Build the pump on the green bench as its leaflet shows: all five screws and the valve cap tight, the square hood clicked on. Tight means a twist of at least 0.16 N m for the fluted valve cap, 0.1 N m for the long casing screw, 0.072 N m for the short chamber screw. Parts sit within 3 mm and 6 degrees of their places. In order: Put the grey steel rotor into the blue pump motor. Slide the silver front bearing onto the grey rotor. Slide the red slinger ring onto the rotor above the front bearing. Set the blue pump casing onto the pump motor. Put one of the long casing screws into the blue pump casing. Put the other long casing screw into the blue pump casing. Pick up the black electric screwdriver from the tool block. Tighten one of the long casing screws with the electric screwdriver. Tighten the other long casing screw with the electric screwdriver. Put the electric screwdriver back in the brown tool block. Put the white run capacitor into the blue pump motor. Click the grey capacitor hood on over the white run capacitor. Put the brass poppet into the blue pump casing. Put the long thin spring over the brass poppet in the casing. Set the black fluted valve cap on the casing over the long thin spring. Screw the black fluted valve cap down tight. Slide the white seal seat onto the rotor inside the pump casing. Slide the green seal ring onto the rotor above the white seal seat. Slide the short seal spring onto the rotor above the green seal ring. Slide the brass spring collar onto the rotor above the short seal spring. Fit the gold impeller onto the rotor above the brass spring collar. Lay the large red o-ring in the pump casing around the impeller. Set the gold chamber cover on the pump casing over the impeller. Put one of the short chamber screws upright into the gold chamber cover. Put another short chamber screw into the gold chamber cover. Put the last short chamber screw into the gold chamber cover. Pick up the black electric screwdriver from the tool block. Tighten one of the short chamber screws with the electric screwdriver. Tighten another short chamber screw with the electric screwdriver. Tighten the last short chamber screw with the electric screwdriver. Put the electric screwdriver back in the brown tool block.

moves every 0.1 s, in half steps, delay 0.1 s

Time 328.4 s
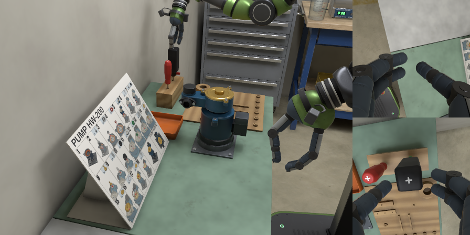C531 R498623610490599503530500595054t500464645i512535647m488535647e585581587 L557610392464591477416480551013t500515645i512486647m488485647e641613445

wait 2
R501512498
R501528496
R499558496
R501582496500498500500
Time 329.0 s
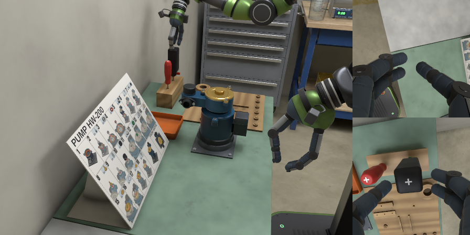C531 R498626610490599503530500595054t500464645i512535647m488535647e586581587 L557610392464591477416480551013t500515645i512486647m488485647e641613445

R501596496
R502594499t500504500i500496500m500496500
R502572499t500505500i500495500m500495500
R502546499t500505500i500495500m500495500
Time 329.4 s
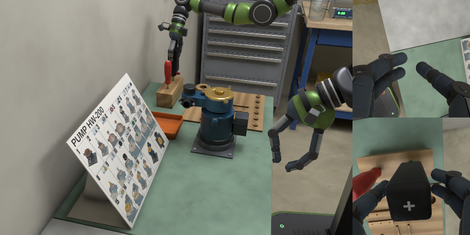C531 R497642609490600503529500596050t500466646i512533647m488533647e585581587 L557610392464591477416480551013t500515645i512486647m488485647e641613445

R502520499t500505500i500495500m500495500
Rt500505500i500495500m500495500
Rt500505500i500495500m500495500
R502500501t500501500i500495500m500499500
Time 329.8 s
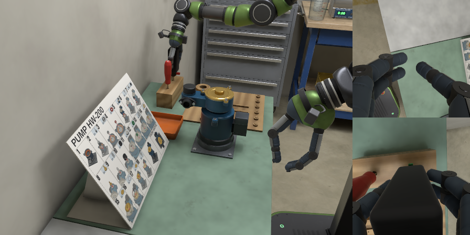C531 R497646609490599503529500596039t500471646i512528647m488528647e585581586 L557610392464591477416480551013t500515645i512486647m488485647e641613445

Rt500509497i500494498m500494498
Rt500518494i500488496m500487496
R502500499t500525490i500482494m500481494
Rt500523492
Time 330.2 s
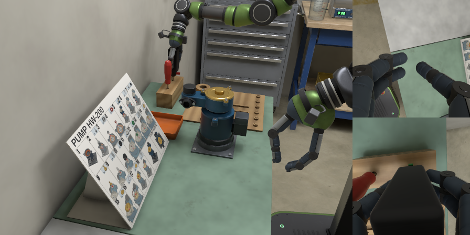C531 R497647610490599503529500596036t500474644i512527646m488527646e585581587 L557610392464591477416480551013t500515645i512486647m488485647e641613445

hold
Ri500481494
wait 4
R503498497
hold
hold
hold
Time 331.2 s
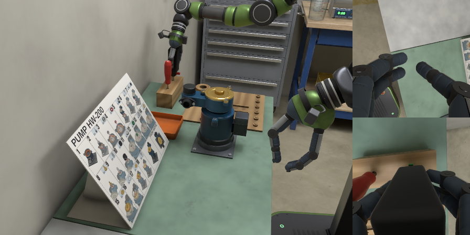C531 R497647609490599503529500596036t500474644i512527646m488527646e585581586 L557610392464591477416480551013t500515645i512486647m488485647e641613445

R504484499
R504468499
R502438499
R502414499
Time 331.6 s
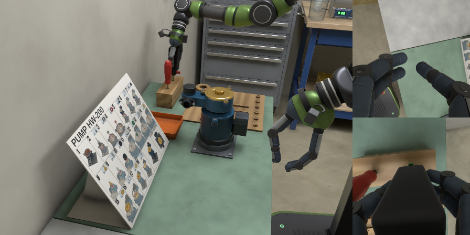C531 R497641609490599503529500596036t500474644i512527646m488527646e586582586 L557610392465591477416480551013t500515645i512486647m488485647e641613445

R502396499
R505392495500502500500
R511398482500504500500
R522410462500508500500
